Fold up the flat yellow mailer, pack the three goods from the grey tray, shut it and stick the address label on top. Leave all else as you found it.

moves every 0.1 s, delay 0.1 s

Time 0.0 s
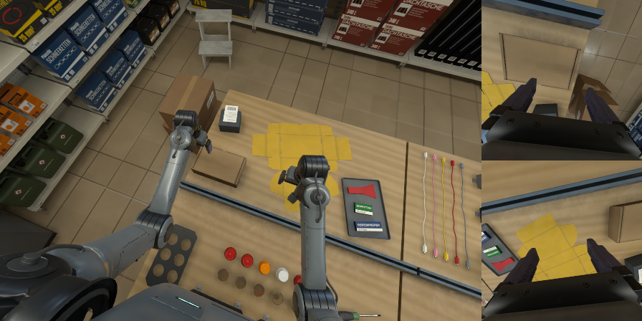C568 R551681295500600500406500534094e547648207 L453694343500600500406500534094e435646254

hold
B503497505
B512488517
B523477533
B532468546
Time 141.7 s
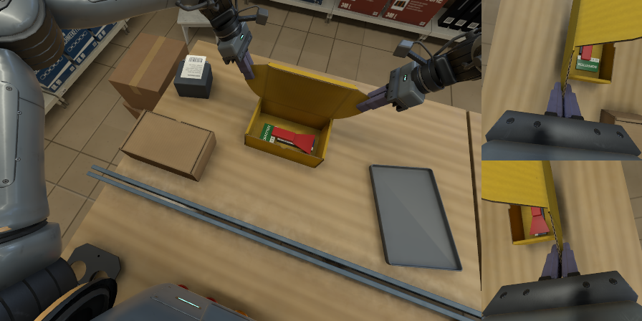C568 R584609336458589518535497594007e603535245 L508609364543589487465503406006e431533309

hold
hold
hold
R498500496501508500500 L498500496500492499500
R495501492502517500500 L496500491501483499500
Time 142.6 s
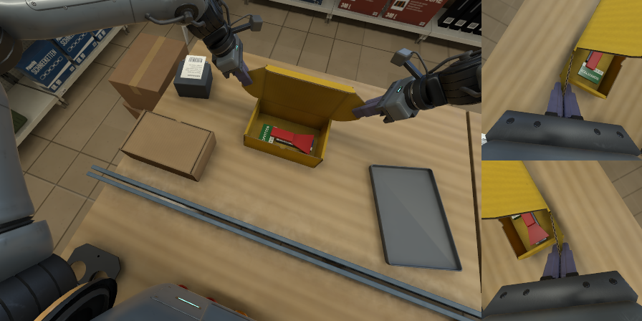C568 R581609331467588534564494577006e614538232 L506609359547588505499506400006e414535308

R479503487505539503500 L499503479502461495500e483501495
R477503489505539503500 L502503480502460495500e499496498
R477503492505538503500 L504503482502461494500e514494502
R477503495505537504500 L506503485502463494500e527493505
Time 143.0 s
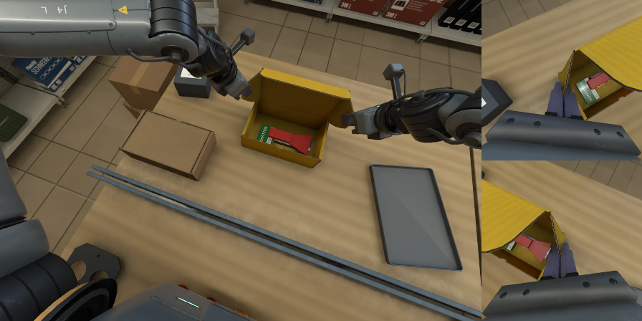C568 R573610325490584553596493529006e619540227 L505610350542584535554507416006e406535306

R479503497505534504500 L507503488501466494500e536491505
R481503499504531504500 L507503490501469494500
R484502500504525503500e469489531 L506502492501474496500
R488503500504519502500e470485523 L505503494502481496500
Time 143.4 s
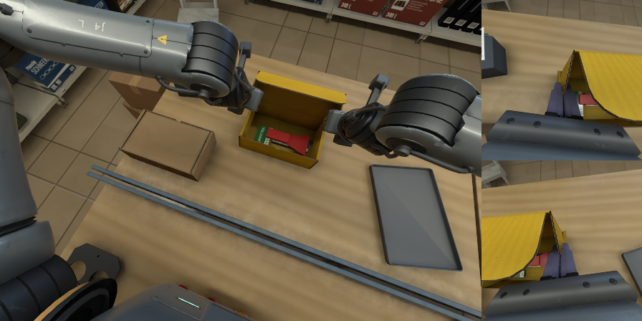C568 R563611324517580558596500472006e609536239 L507611344524579556591501460006e419532307

R492507496509511498500e478486514 L502507493508489495500
R494512491515503495500e486496510 L498512490515496494500
R496515488518499492500e490504512 L495515488519501494500
R498516488518497491500e488510516 L495516489520504495500
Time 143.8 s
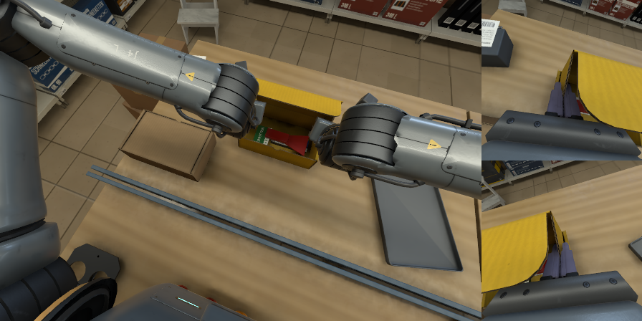C568 R560614321528567568591503460006e600532246 L508614340522567571596497472006e429531308

R499515491517495490500e484513519 L495515493519505497500
R500514493515495491500e477509521 L495514495517505498500e532510501
R500508496509497494500e480503515 L497509496510504499500e525504499
R500503499
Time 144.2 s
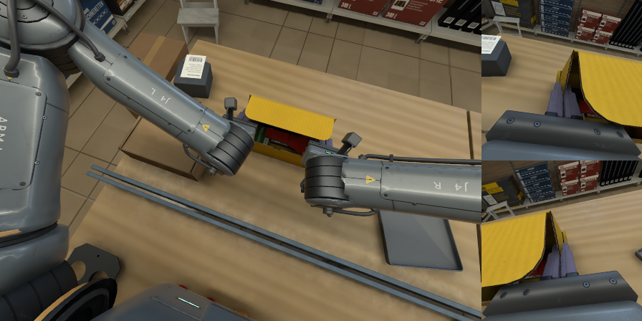C568 R559620317530545584594500467006e593536254 L505620337531545584594500465006e440536310

hold
hold
R500500500500500499518
hold
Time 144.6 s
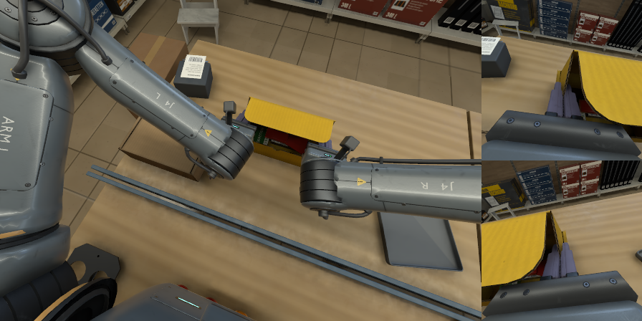C568 R559620317530544585594500467006e590536255 L505620337532544584593501464006e442536309

R500500501500500500500
hold
hold
hold
R500499496499500500500
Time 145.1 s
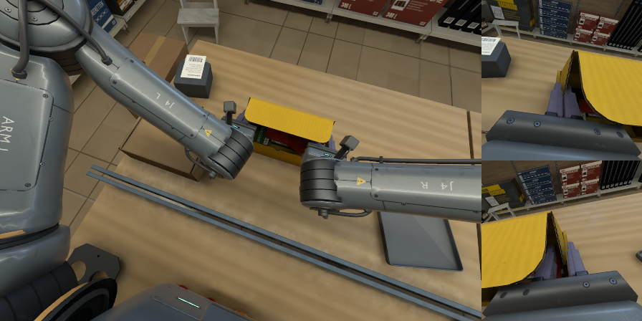C568 R559620317530544585594500467024e590536255 L505620337532544584593501464006e442536309

R495491481495500502500e490473494
R495482465490500504500e487450482
R510481461484502506500e519455458
R524482466481506509500e547473441 L501501500
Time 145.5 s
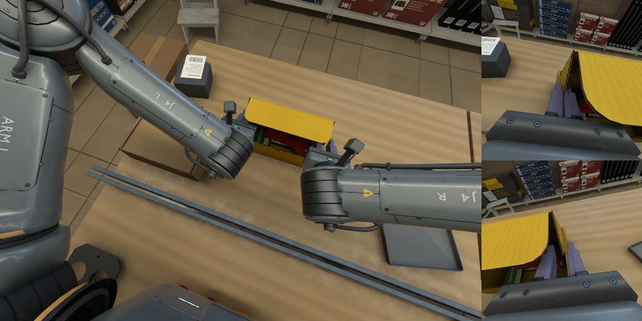C568 R558616309528551581594500467024e587526252 L505620337532544584593501464006e442536309

R522475480482514513500e533479450
R513466494485524514500
R506461502486529515500e486472483
R504462503487531515540e477468486
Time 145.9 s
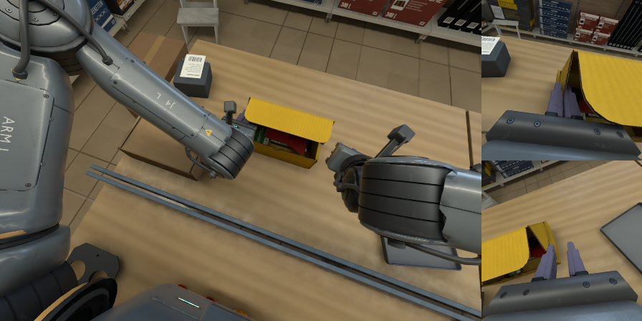C568 R566605300532574559585505447024e599514233 L506620337532544584593501464006e442536309

R502468504488531515540e470471494
R497476507488530515540e470481504
R492488511487530515540e473495518
R488498514487530515540e471502526
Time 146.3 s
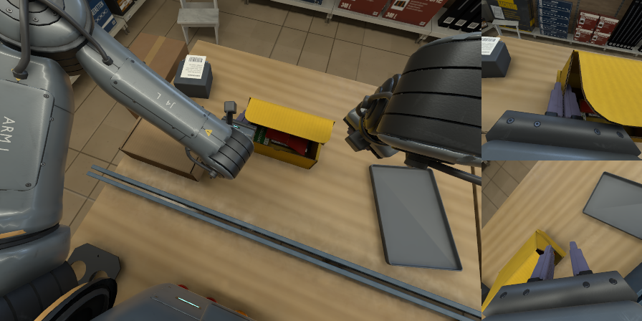C568 R567592302533590528551508414039e587503230 L506621337532544584593501464006e442536309

R485502515487530514536e472508530
R484502516487530514500e472512530
R484502516488530514500e472514528
R483501517489530514500e471514526
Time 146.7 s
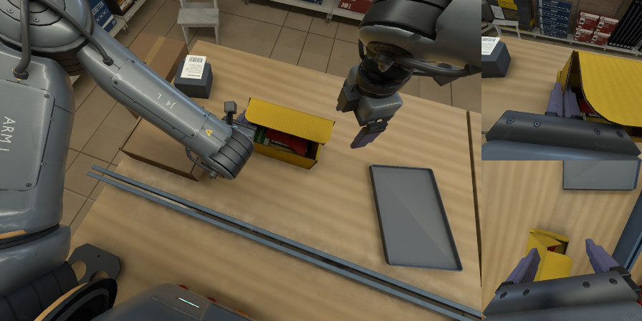C568 R561591309518598497506495400090e575506243 L506621337532544584593501464006e442536309

R477503520490526513500e469518527
R469505522491521511500e468521527
R461507522495512506500e466520523
R458509521499504502500
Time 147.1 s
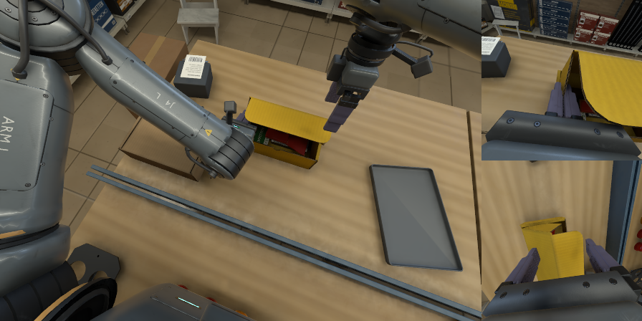C568 R550593318494597478470477407090e561514254 L505620337532544584593501464006e442536309

R461514517
R468518514
R481521509
R494522503
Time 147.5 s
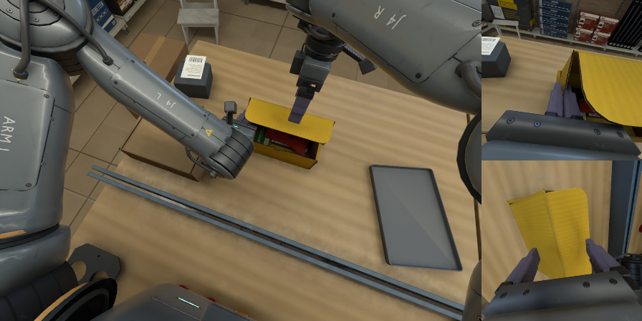C568 R534598325491597477467476409090e548522262 L506621337532544584593501464006e442536309

R500514500
hold
hold
L500500500500500500518
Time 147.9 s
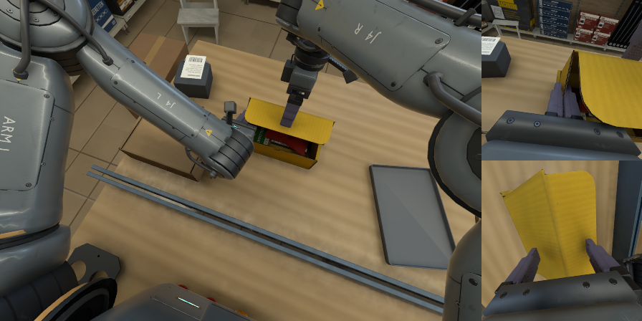C568 R532604326491597478467476409090e549526263 L505621337532544584593501464006e442536309

hold
hold
hold
hold
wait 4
